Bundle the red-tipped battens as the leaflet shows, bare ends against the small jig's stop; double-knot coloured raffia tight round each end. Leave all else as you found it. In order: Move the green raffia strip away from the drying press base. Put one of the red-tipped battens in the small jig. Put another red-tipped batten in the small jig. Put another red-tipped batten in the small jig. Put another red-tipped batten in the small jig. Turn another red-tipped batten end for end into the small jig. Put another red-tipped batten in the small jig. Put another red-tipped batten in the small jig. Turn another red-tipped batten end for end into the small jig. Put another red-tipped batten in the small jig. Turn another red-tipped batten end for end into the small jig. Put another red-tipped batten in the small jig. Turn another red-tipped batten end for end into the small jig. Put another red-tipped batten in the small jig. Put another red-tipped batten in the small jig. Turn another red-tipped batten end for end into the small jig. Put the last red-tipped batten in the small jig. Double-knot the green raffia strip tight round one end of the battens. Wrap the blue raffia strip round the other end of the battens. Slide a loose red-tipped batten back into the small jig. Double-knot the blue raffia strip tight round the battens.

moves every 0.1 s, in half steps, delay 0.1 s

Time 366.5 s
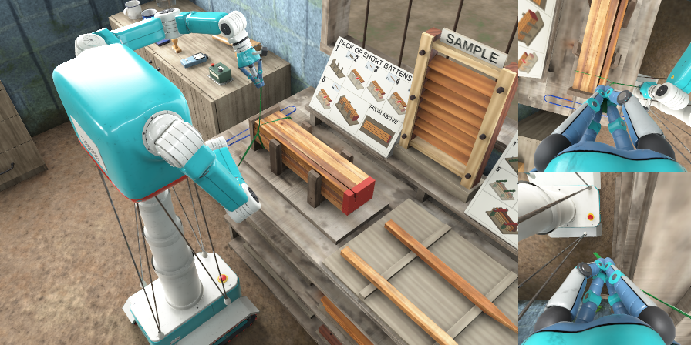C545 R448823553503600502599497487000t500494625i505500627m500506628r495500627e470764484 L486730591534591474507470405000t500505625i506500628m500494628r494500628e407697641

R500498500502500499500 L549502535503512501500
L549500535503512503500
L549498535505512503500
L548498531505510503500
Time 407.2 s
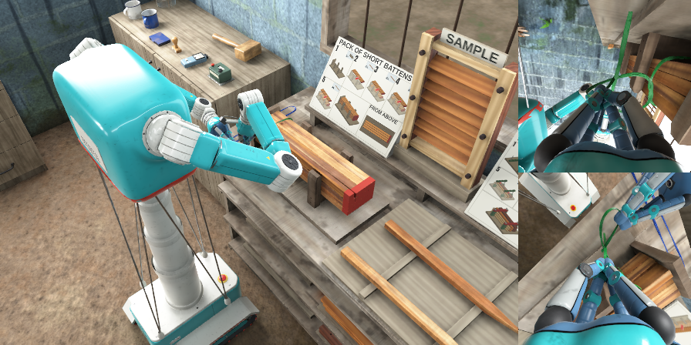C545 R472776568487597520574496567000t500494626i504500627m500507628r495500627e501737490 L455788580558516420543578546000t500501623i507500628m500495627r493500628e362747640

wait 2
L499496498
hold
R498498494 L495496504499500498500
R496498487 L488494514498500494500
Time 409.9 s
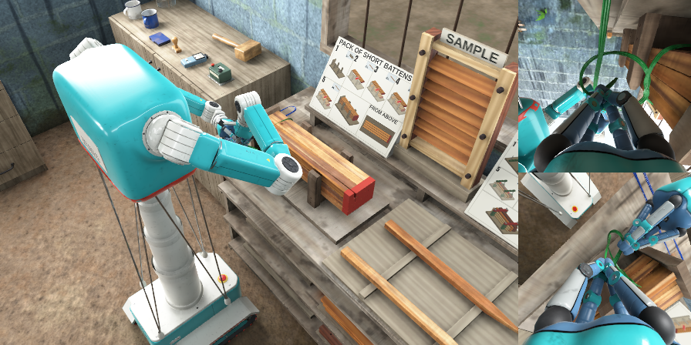C545 R470776565487597520574496567000t500494626i504500627m500507628r495500627e501738488 L465787578558507419549577541000t500501623i507500628m500495627r493500628e371751634

L505498490
hold
hold
hold
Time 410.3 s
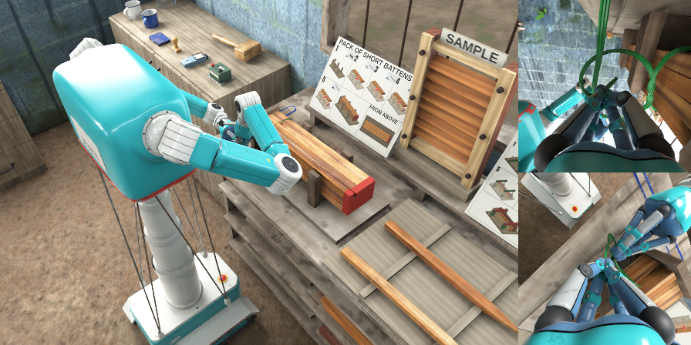C545 R470776565487597520574496567000t500494626i504500627m500507628r495500627e501738488 L467787575558507419548577541000t500501623i507500628m500495627r493500628e373751632

Rt500517489i475500485m500473484r527500484
Rt500506494i490500493m500488492r511500493
Rt500492498i507500496m500506497r494500496
Rt500488498i513500496m500514497r485500497
Rt500487499i516500495m500515496r482500496
Rt500493500m500511496r486500497
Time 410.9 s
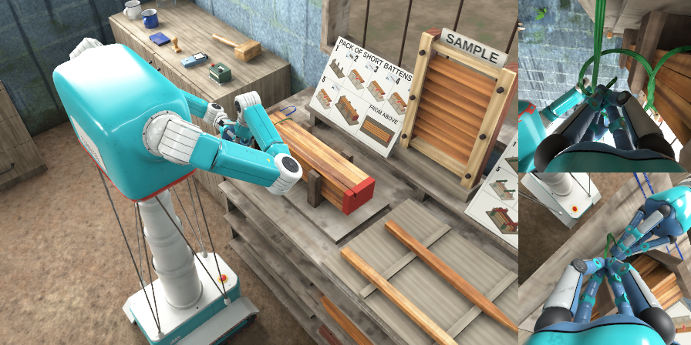C545 R470776565487597520574496567008t500489623i508500624m500510625r492500625e501738488 L467787575558507419548577541000t500501623i507500628m500495627r493500628e372751632

Rt500498500i506500500m500503498r495500499
Ri501500501r501500500
Rm500499501
Rm500499501
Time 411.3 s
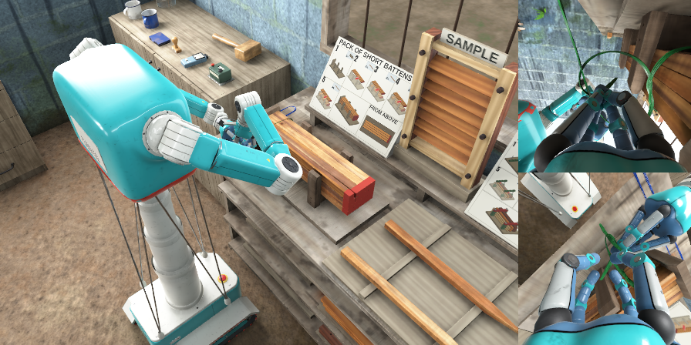C545 R470776565487597520574496567024t500482623i519500623m500519622r480500623e501738488 L467787575558507419548577541000t500501623i507500628m500495627r493500628e372751632

Ri499500500
hold
hold
hold
R501488496t500497500i503500500m500503500r497500500
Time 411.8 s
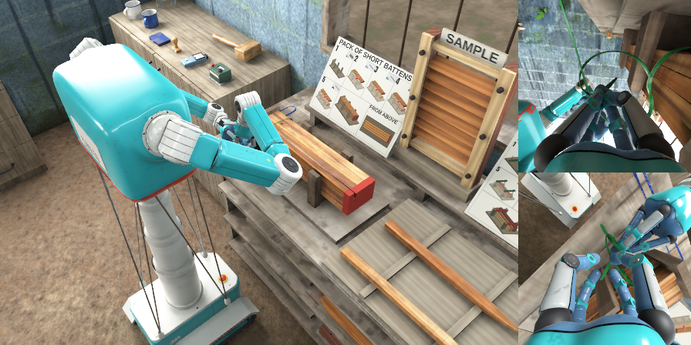C545 R470776565487597520574496567023t500482623i518500623m500518623r482500623e501738488 L467787575558507419548577541000t500501623i507500628m500495627r493500628e372751632

R502474493
R505462490504500499500t500498500
R510458484509498501500m500501500
R515472474521496508500
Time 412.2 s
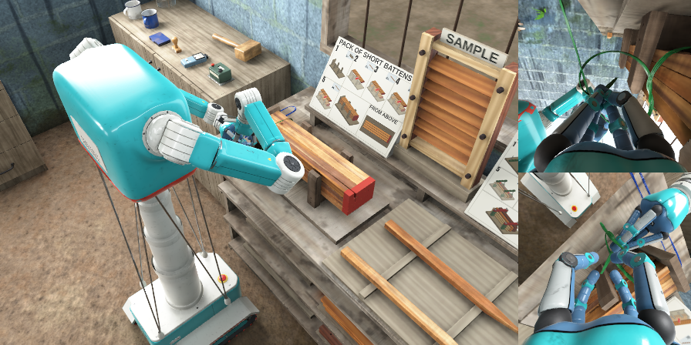C545 R470772564487597521574495567028t500479623i520500623m500520623r480500623e502736487 L467787575558507419548577541000t500501623i507500628m500495627r493500628e372751632

R517492467536492514500
R518506465543490516500
R519512467543490516500
R519514469543490516500
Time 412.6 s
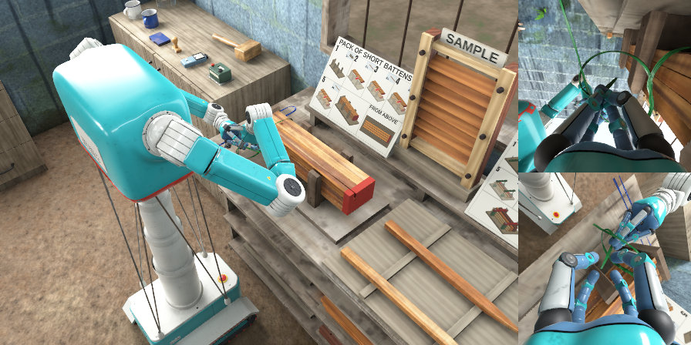C545 R474769558478588542571485569028t500479623i521500623m500521623r479500623e501738467 L467787575558507419548577541000t500501623i507500628m500495627r493500628e373751632

R519516469545490515500
R521518472544490513500
R520522479545490511500
R523528486547490508500
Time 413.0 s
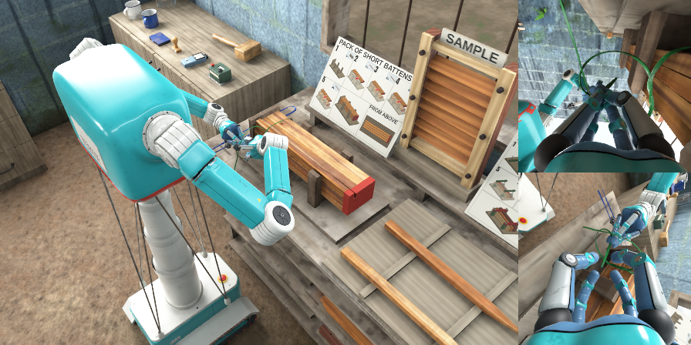C545 R478773552464564568568468566028t500479623i521500623m500521623r479500623e493740446 L467787575558507419548577541000t500501623i507500628m500495627r493500628e373751632

R527534491545490504500
R526536496545492504500
R524536496547492502500
R524536496549492501500
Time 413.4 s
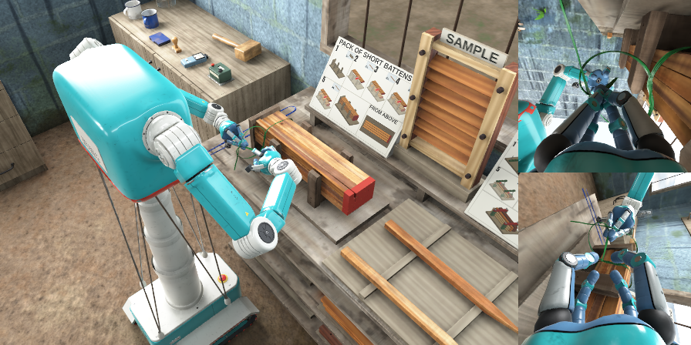C545 R484779550458540581566452558028t500479623i521500623m500521623r479500623e481748440 L467787575558507419548577541000t500501623i507500628m500495627r493500628e373751632

R523534499544494500500
R513520500529498499500
hold
R499498498
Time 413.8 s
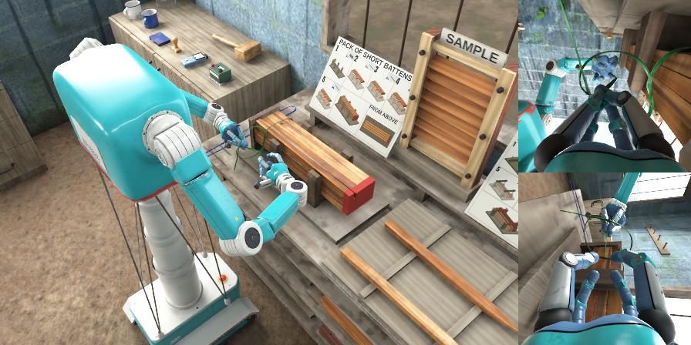C545 R488786550454514588564436543028t500479623i521500623m500521623r479500623e471758447 L467787575558507419548577541000t500501623i507500628m500495627r493500628e372751632

hold
R499498503500498500500
R493502517504496499500
R487506531508494498500
